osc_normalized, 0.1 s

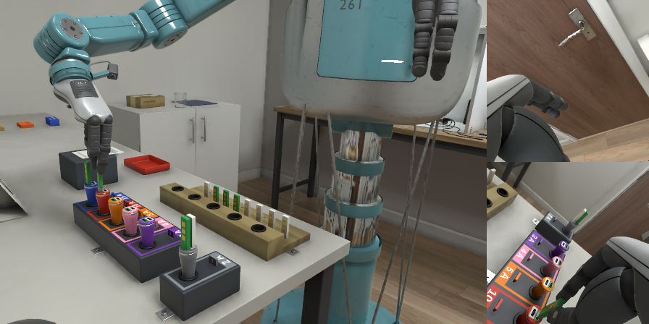R 501 -370 130, 1 1 -100, 50 87 1, 1, tips 16 34 124, 16 56 126, 7 45 62. L 463 92 310, 0 0 -100, -100 0 0, 96, tips 15 12 123, 21 -106 124, 4 -106 125. Base. Camera 947 70 313, -89 -36 -28, -39 92 4

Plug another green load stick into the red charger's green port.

[0.005, 0.001, 0.013, 0.000, 0.000, 0.000, 0.99, 0.000, 0.000, 0.000, 0.000, 0.000, 0.000, 0.000, 0.000, 0.000, 0.000, 0.000, 0.000, 0.000, 0.000, 0.000, -1.00, 0.000, 0.000, 0.000, 0.000, 0.000, 0.000, 0.000, 0.000, 0.000, 0.000, 0.000, 0.000]
